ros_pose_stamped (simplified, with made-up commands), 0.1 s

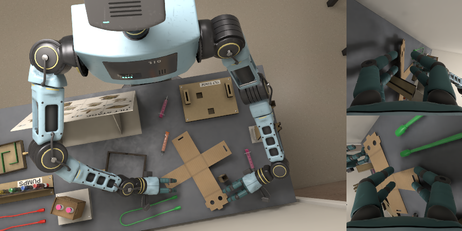R 449 27 811, 9 72 -69, -9 -68 -73, 39, tips 19 -28 131, 19 27 131, -19 24 130, -19 -28 131. L 509 259 840, 33 -79 -52, 20 -48 86, 25, tips 19 21 131, 19 -21 131, -19 -21 131, -19 21 131. Base. Camera 446 44 2101, -21 3 -98, 13 99 0
right_pose: {position: {x: 0.4494, y: 0.0265, z: 0.8115}, orientation: {x: -0.917, y: 0.059, z: -0.026, w: 0.394}}
right_gripper: {position: 0.0388}
right_thumb: {thumb_x: 0.0186, thumb_y: -0.0280, thumb_z: 0.1309}
right_index: {index_x: 0.0186, index_y: 0.0270, index_z: 0.1312}
right_middle: {middle_x: -0.0186, middle_y: 0.0244, middle_z: 0.1299}
right_ring: {ring_x: -0.0186, ring_y: -0.0279, ring_z: 0.1309}
left_pose: {position: {x: 0.5095, y: 0.2588, z: 0.8403}, orientation: {x: 0.854, y: 0.169, z: 0.095, w: 0.482}}
left_gripper: {position: 0.0253}
left_thumb: {thumb_x: 0.0186, thumb_y: 0.0206, thumb_z: 0.1312}
left_index: {index_x: 0.0186, index_y: -0.0209, index_z: 0.1310}
left_middle: {middle_x: -0.0186, middle_y: -0.0214, middle_z: 0.1313}
left_ring: {ring_x: -0.0186, ring_y: 0.0206, ring_z: 0.1313}
base: {forward: 0.0000, left: 0.0000, turn_left: 0.000}

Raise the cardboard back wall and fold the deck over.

right_pose: {position: {x: 0.4495, y: 0.0279, z: 0.8098}, orientation: {x: -0.916, y: 0.059, z: -0.026, w: 0.395}}
right_gripper: {position: 0.0406}
right_thumb: {thumb_x: 0.0186, thumb_y: -0.0280, thumb_z: 0.1307}
right_index: {index_x: 0.0186, index_y: 0.0290, index_z: 0.1315}
right_middle: {middle_x: -0.0186, middle_y: 0.0302, middle_z: 0.1319}
right_ring: {ring_x: -0.0186, ring_y: -0.0282, ring_z: 0.1308}
left_pose: {position: {x: 0.5093, y: 0.2592, z: 0.8380}, orientation: {x: 0.855, y: 0.169, z: 0.095, w: 0.480}}
left_gripper: {position: 0.0254}
left_thumb: {thumb_x: 0.0186, thumb_y: 0.0211, thumb_z: 0.1315}
left_index: {index_x: 0.0186, index_y: -0.0207, index_z: 0.1315}
left_middle: {middle_x: -0.0186, middle_y: -0.0213, middle_z: 0.1314}
left_ring: {ring_x: -0.0186, ring_y: 0.0208, ring_z: 0.1313}
base: {forward: -0.0002, left: 0.0000, turn_left: 0.000}
